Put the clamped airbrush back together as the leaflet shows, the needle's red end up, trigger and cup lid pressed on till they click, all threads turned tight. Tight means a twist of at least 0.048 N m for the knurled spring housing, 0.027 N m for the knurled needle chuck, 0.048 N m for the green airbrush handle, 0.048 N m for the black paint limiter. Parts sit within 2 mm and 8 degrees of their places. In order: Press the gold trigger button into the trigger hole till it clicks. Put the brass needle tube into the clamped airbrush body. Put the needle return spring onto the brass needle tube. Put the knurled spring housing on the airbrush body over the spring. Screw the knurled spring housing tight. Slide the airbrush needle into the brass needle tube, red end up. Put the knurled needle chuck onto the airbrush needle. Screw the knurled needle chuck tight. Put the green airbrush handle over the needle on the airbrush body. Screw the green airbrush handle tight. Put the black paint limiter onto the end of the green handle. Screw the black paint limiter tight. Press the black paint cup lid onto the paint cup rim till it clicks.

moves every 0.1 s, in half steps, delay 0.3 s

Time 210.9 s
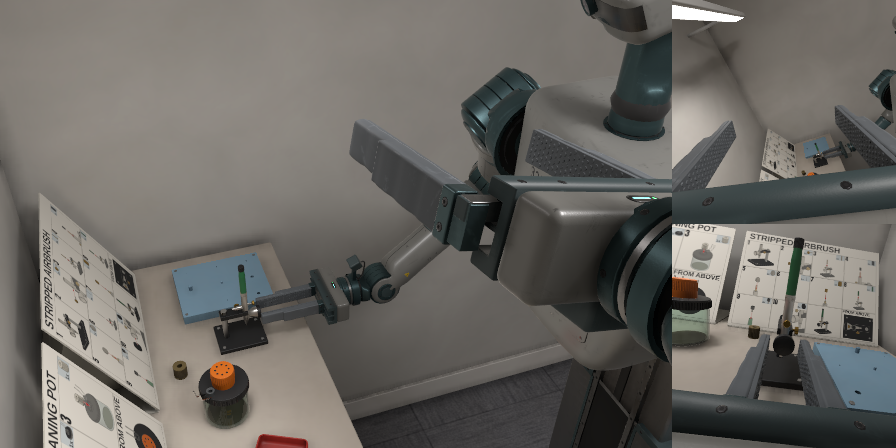C536 R461755522405501469469500595045e586699564 L516559351463516591591524533128e593612269

R578462554517500448514e602394537
R549448549518500446500e591416519
R524444541517500448500e578456492
R508440533516498450512e557496470
R497438532517498448500e521512479
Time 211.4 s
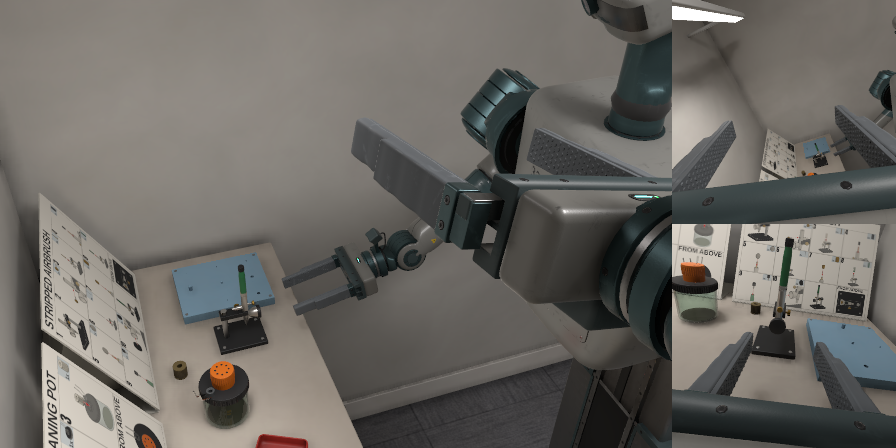C536 R476750531409530471469500595078e604681571 L516559351463516591591524533128e593612269

R489432535519498445500e472504511
R478426540520500441500e423492547
R468422542520502441500e382482566
R464428536518502451500e378490557
R469440527513502464500e395490544
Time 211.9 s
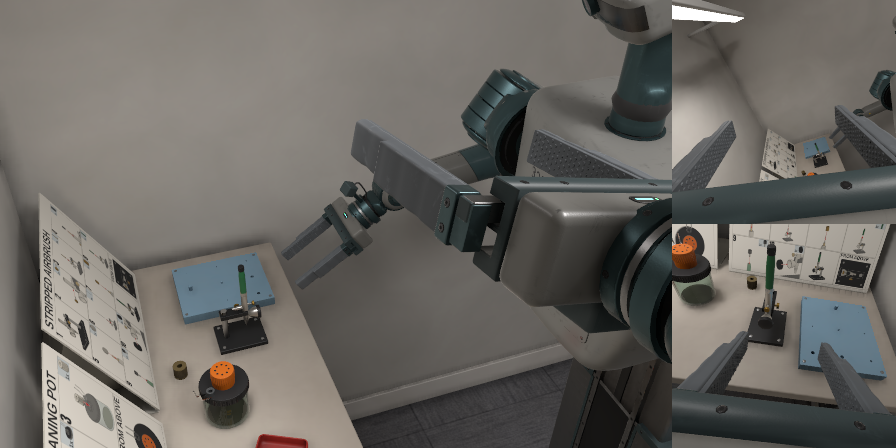C536 R475737538427564475468500595090e605680571 L516559351463516591591524533128e593612269

R480460517508502479500e430490528
hold
hold
hold
hold
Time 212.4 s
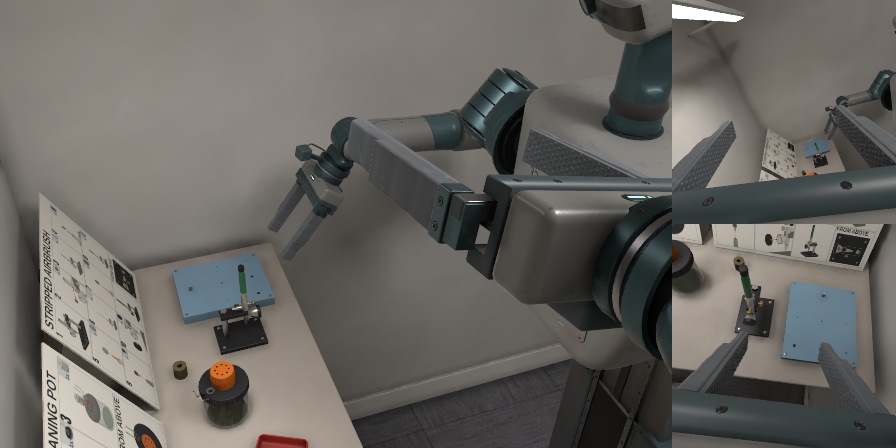C536 R469726543445581482469500595090e588678580 L515559351463516591591524533128e593612269

hold
hold
R500498500
hold
hold
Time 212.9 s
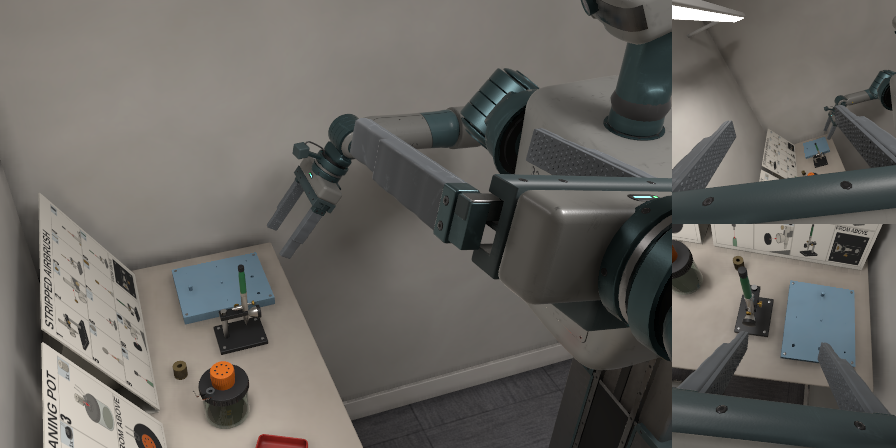C536 R469726543445582482469500595090e587678580 L516559351463516591591524533128e593612269

hold
hold
hold
hold
hold
